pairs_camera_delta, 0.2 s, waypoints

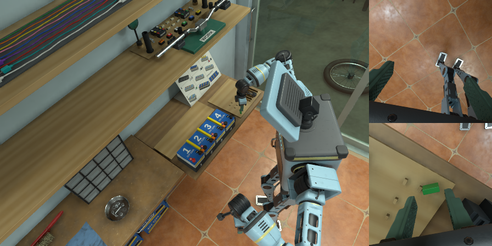R 408 -115 1783, 14 60 78, 6 78 -62, 42. L 254 461 1180, 14 59 79, -5 -79 61, 104. Base. Camera 1474, -14 -60 -79

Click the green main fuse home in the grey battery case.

R: position x=+1 y=+16 z=+20 rotation rx=+0.0 ry=+0.1 rz=+0.0 | L: position x=+0 y=+0 z=+0 | base forward=+0 left=+0 turn_left=+0.0
